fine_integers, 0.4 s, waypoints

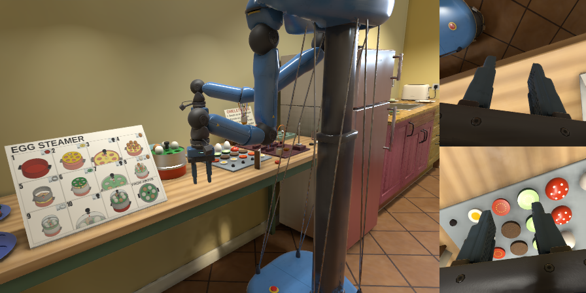R 472 254 174, 0 0 -100, 99 -12 0, 46. L 120 514 82, 0 1 -100, 50 86 1, 41. Base. Camera -652 1062 446, 75 -62 -25, -65 -76 -5
47216,25394,17423,23499,20805,32,4629,12043,51418,8197,8169,30314,123,4132,0,0,0

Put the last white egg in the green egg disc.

47289,25460,17324,23531,20830,83,4629,12092,51451,8199,8177,30346,212,4132,-88,-9929,33
